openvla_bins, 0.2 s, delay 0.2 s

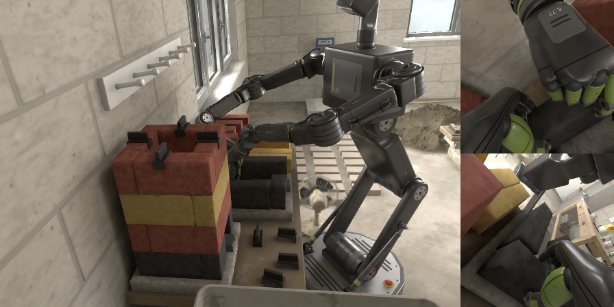R 5 51 1447, 4 98 20, 99 -1 -16, 32, tips 16 15 124, 16 79 126, 6 45 62, -10 43 56, -22 42 51. L -9 94 1362, 7 89 46, 99 1 -16, 33, tips 15 -13 124, 14 -77 125, 7 -45 63, -10 -43 56, -22 -42 51. Base. Camera 813, -7 -89 -44

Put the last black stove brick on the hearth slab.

128 128 128 128 128 128 103 128 124 128 128 131 128 128 128 128 128 128 128 128 128 128 128 129 128 128 128 128 105 128 132 128 128 125 128 128 128 128 128 128 128 128 128 128 128 128 128
